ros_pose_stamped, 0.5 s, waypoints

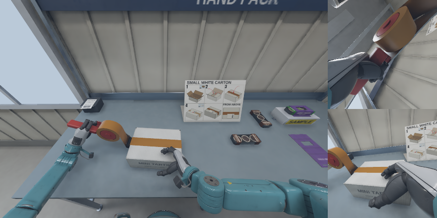R 323 8 126, 13 76 -64, 98 -18 -2, 79, tips 15 0 125, 21 94 126, 4 94 125. L 512 375 198, 99 -7 12, 14 51 -85, 0, tips 42 -75 92, 19 -32 88, 6 -31 72. Base. Head 0 42. Camera 121 0 620, 74 0 -67, 0 -100 0
right_pose: {position: {x: 0.3231, y: 0.0082, z: 0.1261}, orientation: {x: -0.698, y: -0.576, z: -0.323, w: 0.278}}
right_gripper: {position: 0.0794}
right_thumb: {thumb_x: 0.0151, thumb_y: -0.0003, thumb_z: 0.1246}
right_index: {index_x: 0.0212, index_y: 0.0938, index_z: 0.1256}
right_middle: {middle_x: 0.0040, middle_y: 0.0945, middle_z: 0.1251}
left_pose: {position: {x: 0.5119, y: 0.3750, z: 0.1977}, orientation: {x: -0.307, y: 0.589, z: -0.390, w: 0.637}}
left_gripper: {position: 0.0000}
left_thumb: {thumb_x: 0.0423, thumb_y: -0.0749, thumb_z: 0.0922}
left_index: {index_x: 0.0194, index_y: -0.0321, index_z: 0.0883}
left_middle: {middle_x: 0.0065, middle_y: -0.0311, middle_z: 0.0719}
base: {forward: 0.0000, left: 0.0000, turn_left: 0.000}
head: {pan: 0.000, tilt: 0.733}

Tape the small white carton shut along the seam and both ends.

right_pose: {position: {x: 0.3223, y: 0.0074, z: 0.1193}, orientation: {x: -0.705, y: -0.571, z: -0.312, w: 0.283}}
right_gripper: {position: 0.0792}
right_thumb: {thumb_x: 0.0146, thumb_y: -0.0005, thumb_z: 0.1248}
right_index: {index_x: 0.0211, index_y: 0.0938, index_z: 0.1254}
right_middle: {middle_x: -0.0003, middle_y: 0.0933, middle_z: 0.1257}
left_pose: {position: {x: 0.5149, y: 0.3756, z: 0.1982}, orientation: {x: -0.342, y: 0.572, z: -0.419, w: 0.616}}
left_thumb: {thumb_x: 0.0392, thumb_y: -0.0891, thumb_z: 0.0750}
left_index: {index_x: 0.0190, index_y: -0.0293, index_z: 0.0852}
left_middle: {middle_x: 0.0064, middle_y: -0.0317, middle_z: 0.0689}
base: {forward: 0.0002, left: 0.0001, turn_left: 0.000}
